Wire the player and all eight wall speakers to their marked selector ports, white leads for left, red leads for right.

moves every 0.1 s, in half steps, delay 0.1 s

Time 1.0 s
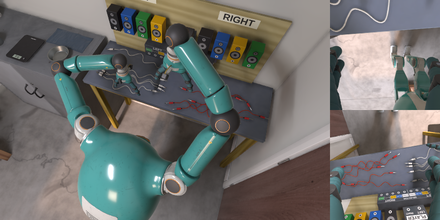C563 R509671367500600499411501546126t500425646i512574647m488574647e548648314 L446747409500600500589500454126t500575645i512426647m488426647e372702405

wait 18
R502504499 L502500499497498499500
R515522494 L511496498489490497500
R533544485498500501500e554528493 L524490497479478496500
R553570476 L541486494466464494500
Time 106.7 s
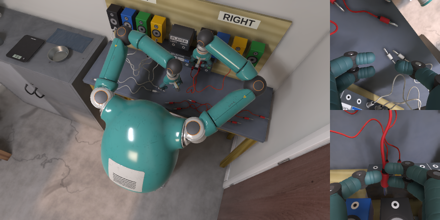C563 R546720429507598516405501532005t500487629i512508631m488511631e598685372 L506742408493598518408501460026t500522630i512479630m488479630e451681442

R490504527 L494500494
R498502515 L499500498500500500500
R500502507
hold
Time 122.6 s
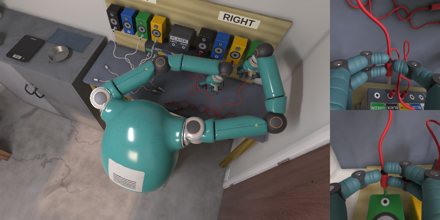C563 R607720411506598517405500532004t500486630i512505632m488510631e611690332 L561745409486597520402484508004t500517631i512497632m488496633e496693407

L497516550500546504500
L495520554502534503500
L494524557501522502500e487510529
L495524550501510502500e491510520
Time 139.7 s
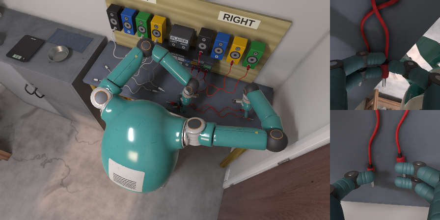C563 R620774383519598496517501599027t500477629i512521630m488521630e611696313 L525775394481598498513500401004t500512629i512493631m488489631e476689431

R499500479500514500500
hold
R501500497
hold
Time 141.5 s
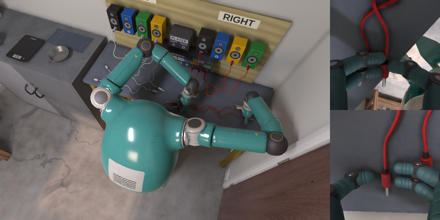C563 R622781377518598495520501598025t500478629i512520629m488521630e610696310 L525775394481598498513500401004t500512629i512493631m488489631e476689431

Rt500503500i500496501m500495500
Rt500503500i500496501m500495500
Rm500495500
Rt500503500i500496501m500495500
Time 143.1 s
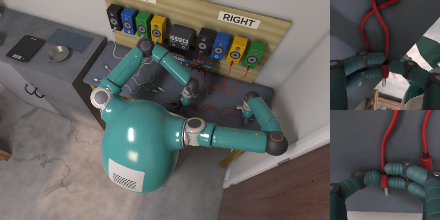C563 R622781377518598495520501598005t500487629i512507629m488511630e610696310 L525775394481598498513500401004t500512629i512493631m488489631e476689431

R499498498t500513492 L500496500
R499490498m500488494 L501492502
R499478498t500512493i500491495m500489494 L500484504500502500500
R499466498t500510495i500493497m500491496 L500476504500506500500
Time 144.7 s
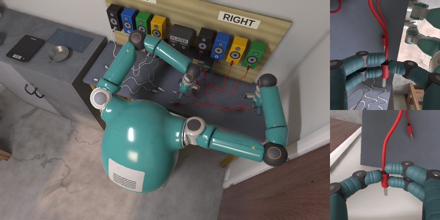C563 R619734371518598498508501600005t500488630i512507631m488511631e604692299 L523747400483598507465501406004t500512629i512493631m488489631e468677431

R496470493498496501500 L498484501500508500500
R496482498 L500490500500506500500
R498492501500498500500
R500496500
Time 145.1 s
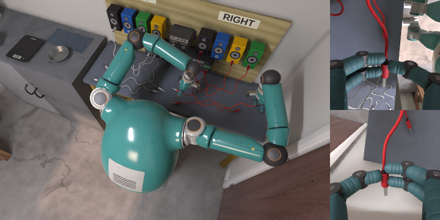C563 R618726370518598498504501600005t500487630i512507631m488511631e604692299 L522742400483598508458500409004t500512629i512493631m488489631e467676431

L500500500
hold
hold
hold
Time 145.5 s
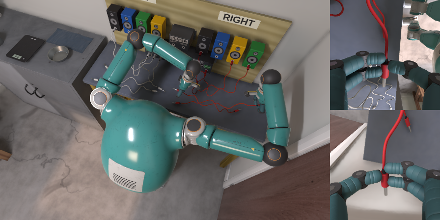C563 R618726370518598498504501600005t500487630i512507631m488511631e604692299 L522742400483598508457500410004t500512629i512493631m488489631e467676431

hold
hold
hold
hold
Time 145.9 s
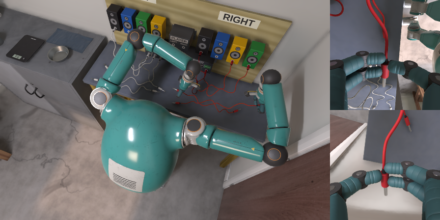C563 R618726370518598498504501600005t500487630i512507631m488511631e604692299 L522742400483598508457500410004t500512629i512493631m488489631e467676431

hold
hold
R499498503500494500500 L500496504502508499500
R498494508500486500500 L502492508502518499500
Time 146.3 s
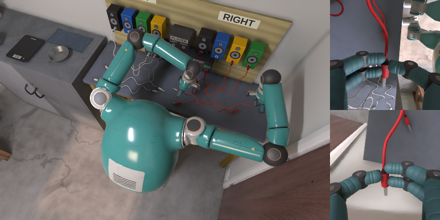C563 R618726370518598498504501600005t500487630i512507631m488511631e604692299 L522742400483598508457500410004t500512629i512493631m488489631e467676431

R497488514500474500500 L504484514502532499500
R497484518500464500500 L505478520502544499500
R495478524500454500500 L505474527503554498500
R493476527500448500500 L506470529502562496500
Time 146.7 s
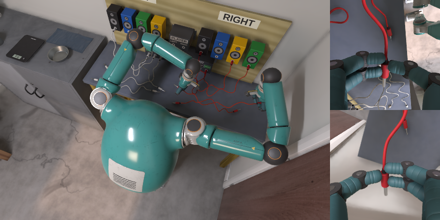C563 R617724372518598502485501599005t500487630i512507631m488511631e605692301 L523739403486598513438501422004t500512629i512493631m488489631e466676431

R493476527500446500500 L507468531502566496500e475496513
R494476529500446500500 L505468532502568496500e471498515
R496474528500446500500 L505468532502568496500e471502517
R495476526500446500500 L505470532502566496500e469504518
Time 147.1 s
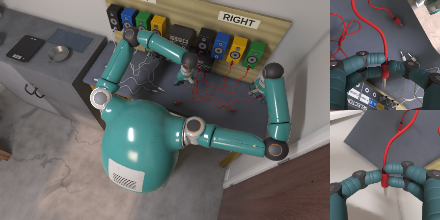C563 R616718379516598509448501585005t500487630i512507631m488511631e607692305 L525732410497598519408505460004t500512629i512493631m488489631e461676434

R494478525502452499500 L505472527501558495500
R496482521500460500500 L504478523500550496500
R498486515500470500500 L503482517501536497500
R499492510500480500500 L503490512500522500500
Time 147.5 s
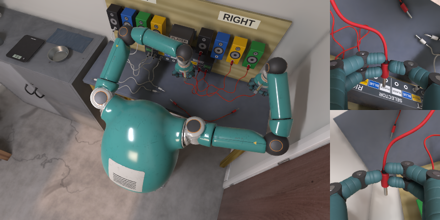C563 R615713384511598514421500561005t500487630i512507631m488511631e608692310 L526726416509598519400509504004t500512629i512493631m488489631e454677439

R500496504 L501496506500510500500
R500498500500498500500 L501498502500504500500
hold
L499500498
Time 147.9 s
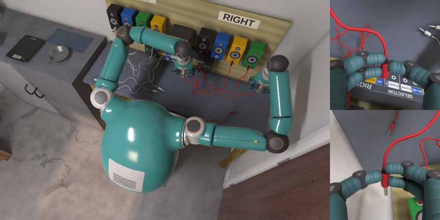C563 R614712386510598515415500553005t500487630i512507631m488511631e609692312 L527725417512598518401509515004t500512629i512493631m488489631e453678440

hold
hold
hold
hold
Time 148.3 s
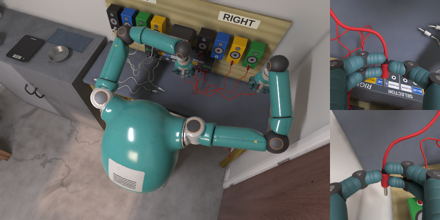C563 R614712386510598515415500553005t500487630i512507631m488511631e609692312 L527725417511598518401509515004t500512629i512493631m488489631e453678440

hold
hold
hold
hold
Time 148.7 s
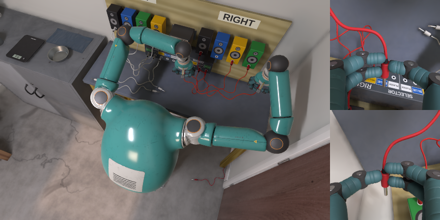C563 R614712386510598515415500553005t500487630i512507631m488511631e609692311 L527725417511598518401509515004t500512629i512493631m488489631e453678440

hold
hold
hold
hold
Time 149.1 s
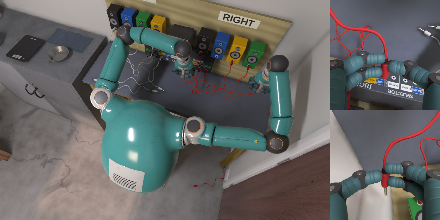C563 R614712386510598515415500553005t500487630i512507631m488511631e609692311 L527725417511598518401509515004t500512629i512493631m488489631e453678440

hold
hold
hold
hold
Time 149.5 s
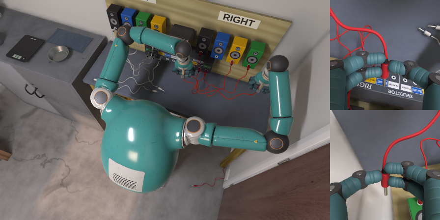C563 R614712386510598515415500553005t500487630i512507631m488511631e609692311 L527725417511598518401509515004t500512629i512493631m488489631e453678440

R493502504500498500500 L499504503
R485502506 L498508504499502498500
R469502511500494500500 L495514508499504498500
R452502517500492500500 L494520510501506497500
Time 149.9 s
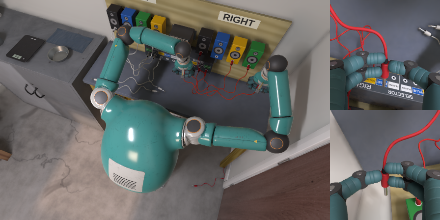C563 R613713386510598515415500553005t500487630i512507631m488511631e609692312 L526726418512598517402509515004t500512629i512493631m488489631e452679440

R431504525500488500500 L494530517500508496500
R416506531500486500500 L491538524499510494500
R404508538500484500500 L492544530499512494500
R398510544498484501500e504488570 L494548534499514494500
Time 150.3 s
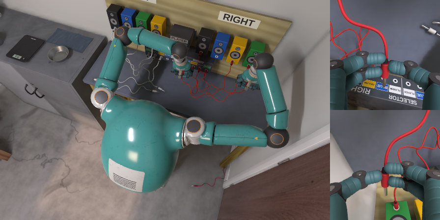C563 R599714391509598516411501545005t500487630i512507631m488511631e610691318 L525732421516597516403513521004t500512629i512493631m488489631e448684444

R400512550498484501500e501486583 L498552536498514492500
R405512559501486502500 L500552539498514492500
R415516569501490502500 L505548539499514494500
R430516574499494503500 L508542537499510494500
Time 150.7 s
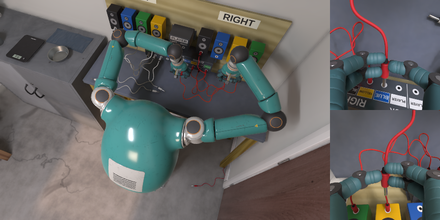C563 R577716403507598516406501535005t500487630i512507631m488511631e611689336 L525743429523597513407518531004t500512629i512493631m488489631e442693449

R450514576 L510534533498506497500
R469514574 L511528531499504498500
R487512561 L512522523e501508502
R500508547 L510516517
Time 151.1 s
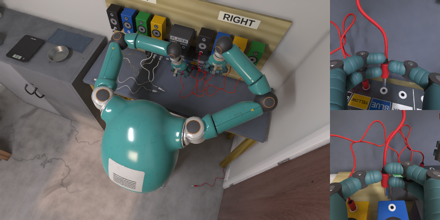C563 R565719419506599515405500532005t500487630i512507631m488511631e607689357 L527750437526596510409521536004t500512629i512493631m488489631e440700451

R504504530 L508506509
R505502516 L504504507
R501500506502500499500 L502502503
R501500502
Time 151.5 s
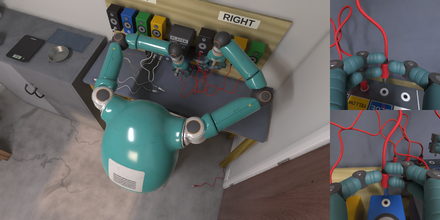C563 R565721427506599516405500532005t500487630i512507631m488511631e605690362 L529753440526596510409521536004t500512629i512493631m488489631e441700451

hold
hold
R501500506 L501500506497500502500
R505500513500502500500e494492506 L504500514492500502500
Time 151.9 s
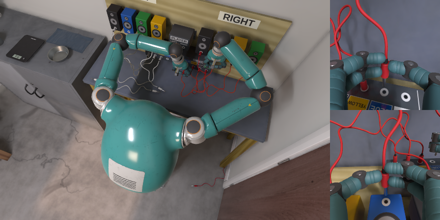C563 R566721427506598516405500532005t500487630i512507631m488511631e605690362 L529753440526596510409521536004t500512629i512493631m488489631e441700451

R507500519498502501500 L507500519492498502500
R508498521498502501500 L509500523492498502500
R508500518 L508500521
R507500516 L506500518
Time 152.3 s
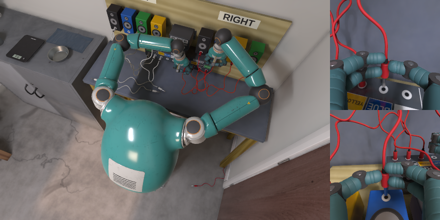C563 R567721431506599515406500534005t500487630i512507631m488511631e604689364 L531753444524597504408521534004t500512629i512493631m488489631e442702451

R504500511 L504500511
R502500508 L502500508
hold
R501500502
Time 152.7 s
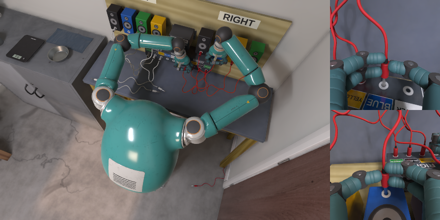C563 R568721433506599515406500534005t500487630i512507631m488511631e603690366 L532753446524597504408521534004t500512629i512493631m488489631e443702451

hold
hold
R501500506 L503500505500498500500
R505500513 L505500513
R508500521 L507500519
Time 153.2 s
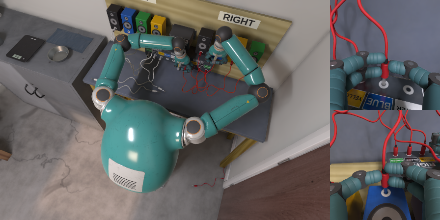C563 R568721434506599515406500534005t500487630i512507631m488511631e603690366 L532753447524597504408521533004t500512629i512493631m488489631e443702451

R508500525 L508500525
R510500529 L509500532t500489493i500510494m500510494
R511500531t500512493m500489494 L509500532t500488493i500511494m500511494
R511502526t500513492i500489494m500488493 L509502527t500486491i500512493m500512493
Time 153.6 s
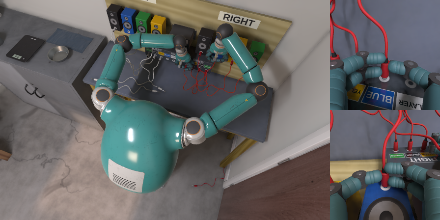C563 R570721438506599515406500533005t500487630i512507631m488511632e602690369 L533753451524597504408521533004t500512629i512493630m488489631e445703451

R508502518t500515490i500488493m500487492 L507502519
R505500513 L504500514
R503500510 L502500511
R503500505 L501500506
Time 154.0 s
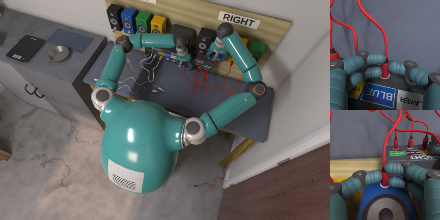C563 R570721439506599515406501534005t500488630i512507631m488511632e601690371 L534753452524597504408521533004t500512629i512493630m488489631e445704451

R501500502 L499500503
R501500502 L499500503500500500500
R501500502 L499500503
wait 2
R500500500t500513491i500490494m500489493 Lt500488492i500510494m500511494
Rt500504496i500499497m500497496 L498500501t500497497i500500497m500503497
Rt500494499i500510499m500507498 Lt500506500i500490500m500493499
